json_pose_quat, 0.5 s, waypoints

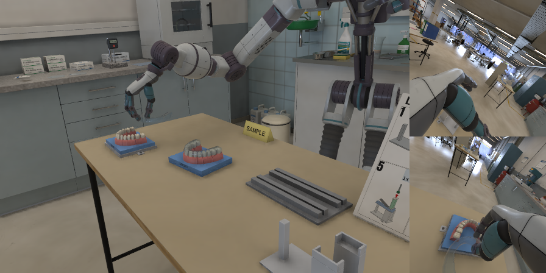R 639 -603 115, 0 1 -100, 83 -55 0, 14, tips 22 41 153, 30 75 155, 5 75 155. L 714 221 464, 43 -81 -40, -89 -45 -5, 119, tips 21 13 152, 30 -130 154, 6 -130 154. Camera 1411 376 449, -71 -61 -34, -64 77 -6
{"right": {"position": [0.639, -0.603, 0.115], "rotation": [0.003, -0.881, -0.474, -0.004], "gripper": 0.014, "thumb": [0.022, 0.041, 0.153], "index": [0.030, 0.075, 0.155], "middle": [0.005, 0.075, 0.155]}, "left": {"position": [0.714, 0.221, 0.464], "rotation": [0.270, 0.706, -0.447, 0.479], "gripper": 0.119, "thumb": [0.021, 0.013, 0.152], "index": [0.030, -0.130, 0.154], "middle": [0.006, -0.130, 0.154]}}

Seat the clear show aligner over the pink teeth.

{"right": {"position": [0.680, -0.649, 0.112], "rotation": [-0.002, -0.981, -0.196, 0.002], "gripper": 0.000, "thumb": [0.022, 0.052, 0.150], "index": [0.030, 0.068, 0.153], "middle": [0.006, 0.071, 0.153]}, "left": {"position": [0.715, 0.221, 0.463], "rotation": [0.270, 0.705, -0.447, 0.480]}}
